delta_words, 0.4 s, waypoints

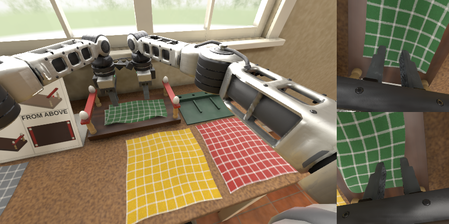R -97 330 480, 0 100 0, -25 0 97, 24. L -214 325 425, 0 100 0, 25 0 -97, 23. Base. Head -18 42. Camera 405, 0 67 74, 100 0 0

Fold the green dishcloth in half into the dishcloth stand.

R down 3 away 3 tipaway 0 L left 1 down 3 away 2 tipaway 0 B500500500
